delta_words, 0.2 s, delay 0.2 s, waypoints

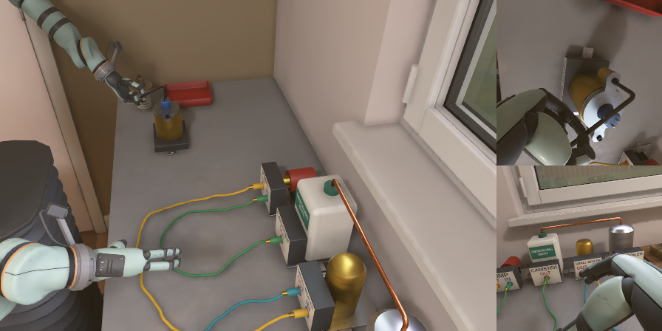R -164 555 457, 21 62 76, 97 -2 -25, 81, tips 13 -10 103, 18 89 104, 3 90 105. L -288 597 1043, 92 6 -39, 4 -100 -6, 0, tips 15 -31 90, 16 -43 92, 6 -38 52. Base. Camera 751, 1 63 78, 100 -1 0

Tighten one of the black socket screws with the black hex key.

R away 1 tipaway 0 L down 5 tipaway 0 open 1t501492495i502507495m500500500 B501500500
